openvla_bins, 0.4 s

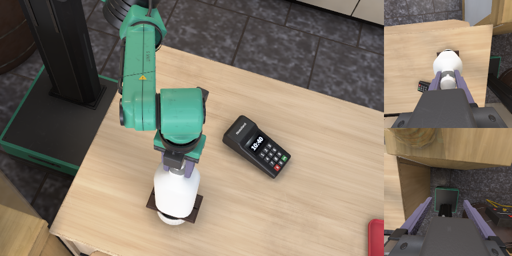R -588 -118 880, -6 46 89, -95 -31 9, 80. L -27 78 865, -5 46 89, -95 -30 10, 32. Camera 1063, 6 -46 -89

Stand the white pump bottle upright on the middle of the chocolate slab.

128 128 128 128 128 128 255 128 128 131 128 127 128 176
